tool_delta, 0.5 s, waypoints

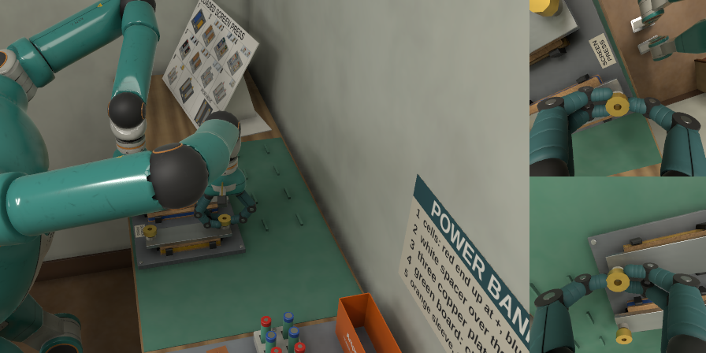R -74 825 989, 0 100 1, -100 0 -8, 16, tips 0 -19 129, 12 15 130, -12 14 130. L -269 826 1059, -1 100 0, -98 -1 22, 16, tips 0 18 129, 12 -14 131, -12 -14 130. Base. Camera 1690, 1 58 82, 100 -1 0

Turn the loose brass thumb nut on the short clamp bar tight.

R500500499500500550485t500513493i500488494m500489494 L500500499501501545485t500485491i500511494m500511494 B500500500
